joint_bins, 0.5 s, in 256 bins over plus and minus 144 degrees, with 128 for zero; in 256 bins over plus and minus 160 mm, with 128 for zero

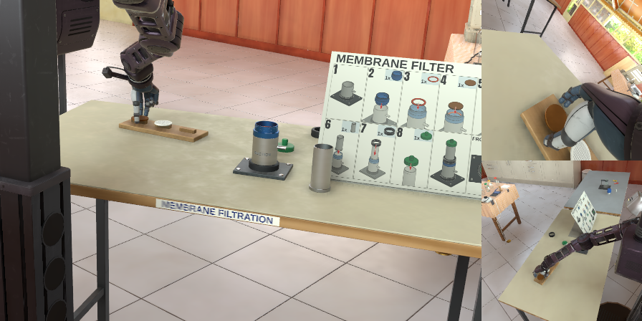R joints 63 -9 -96 36 44 -40 52, 602 119 832, 0 0 -100, 96 29 0, 60, tips 12 3 104, 20 75 105, 5 76 105, -9 34 55, -18 32 50. Torso joints 744. Base. Camera -1000 -818 1342, 88 35 -32, 39 -92 5

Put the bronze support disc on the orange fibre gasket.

128 128 128 128 128 128 128 143 128 133 128 128 122 128 128 119 128 128 128 128 128 128 128 128 128 128 128
